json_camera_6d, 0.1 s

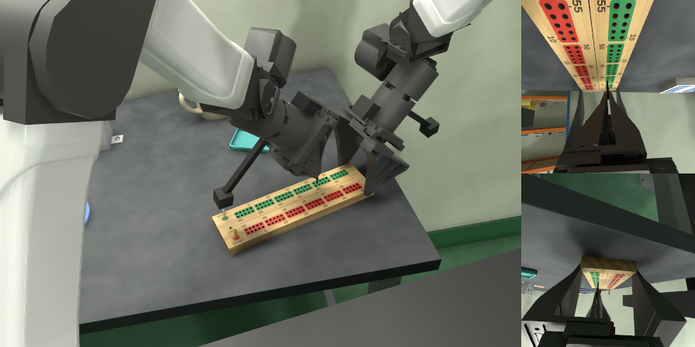R 156 5 706, -54 78 31, 43 58 -69, 70. L 81 -2 672, 66 24 72, -53 -54 66, 3. Camera 502, -8 -74 -67
{"right": {"position": [0.156, 0.005, 0.706], "rotation": [0.720, 0.243, 0.650, 0.433, 0.575, -0.694], "gripper": 0.070}, "left": {"position": [0.081, -0.002, 0.672], "rotation": [-0.543, 0.809, 0.227, -0.525, -0.537, 0.660], "gripper": 0.003}}

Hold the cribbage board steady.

{"right": {"position": [0.156, 0.004, 0.705], "rotation": [0.719, 0.243, 0.651, 0.434, 0.575, -0.693], "gripper": 0.059}, "left": {"position": [0.081, 0.000, 0.673], "rotation": [-0.542, 0.809, 0.226, -0.527, -0.537, 0.659], "gripper": 0.000}}
